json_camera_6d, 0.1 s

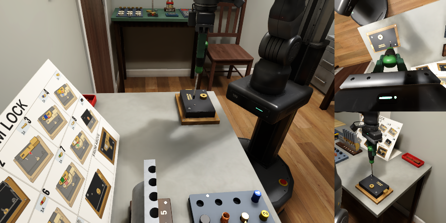R 102 -185 687, -3 81 58, -9 58 -81, 31. Base. Camera 489, 3 -81 -58
{"arm": {"position": [0.102, -0.185, 0.687], "rotation": [0.996, 0.077, -0.055, -0.090, 0.575, -0.813], "gripper": 0.031}, "base": [0.000, 0.000, 0.000]}

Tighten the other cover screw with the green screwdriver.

{"arm": {"position": [0.109, -0.194, 0.698], "rotation": [0.928, -0.194, 0.319, 0.372, 0.549, -0.749], "gripper": 0.022}, "base": [0.000, 0.000, 0.000]}
